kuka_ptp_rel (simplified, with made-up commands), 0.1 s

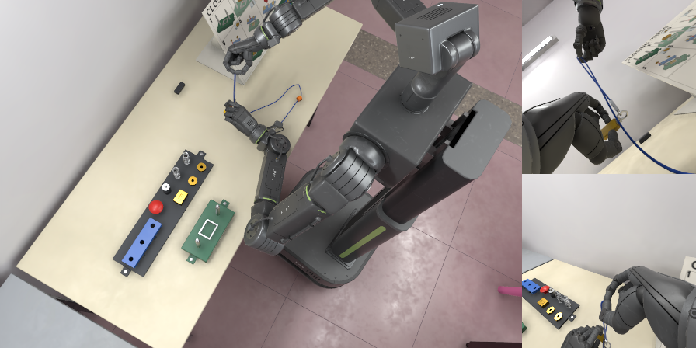R joints 87 30 -91 108 64 -38 84, 491 91 234, -22 63 -74, 94 34 0, 0, tips 15 33 91, 18 42 92, 6 38 53, -8 36 47, -18 35 43. L joints 15 38 -65 111 -74 -68 102, 492 123 73, 88 3 -47, -47 -2 -88, 5, tips 16 -26 90, 16 -50 92, 6 -38 53, -8 -36 47, -18 -35 43. Torso joints 723. Base. Camera 80 643 1292, 15 -32 -94, -79 -60 8

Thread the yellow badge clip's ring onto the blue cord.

R: PTP_REL {A1 -0.28, A2 -0.16, A3 -0.59, A4 -0.19, A5 -0.80, A6 0.56, A7 0.44}
R: GRIP(0.1)
L: PTP_REL {A1 -0.02, A2 -0.03, A3 -0.03, A4 -0.13, A5 -0.08, A6 0.00, A7 0.12}
L: GRIP(0.0)
